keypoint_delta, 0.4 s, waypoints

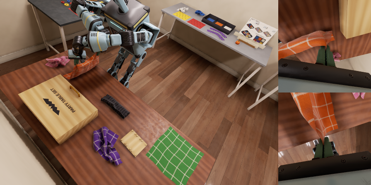R -198 815 1035, -26 96 10, -71 -26 65, 2. L -328 809 875, -24 96 13, -91 -17 -38, 2. Base. Camera 1005, 15 76 63, 98 -19 0

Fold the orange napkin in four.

R478500518503500498497498504 L478500518504500502496498498 B500528500
